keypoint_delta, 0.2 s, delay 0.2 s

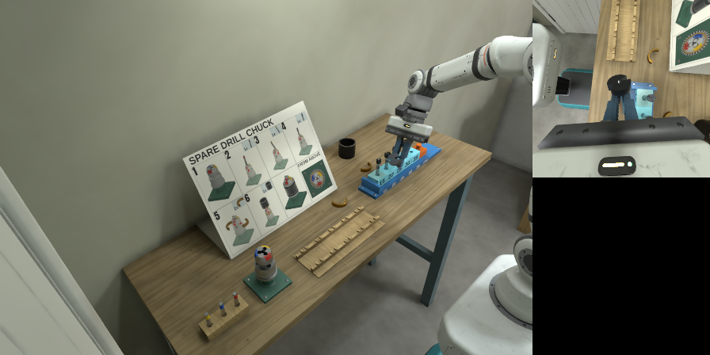R 321 662 879, -31 88 -35, -75 0 66, 9. Base. Camera 1690, -6 61 79, 100 9 0

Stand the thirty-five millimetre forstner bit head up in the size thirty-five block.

R614508558390449530421449530
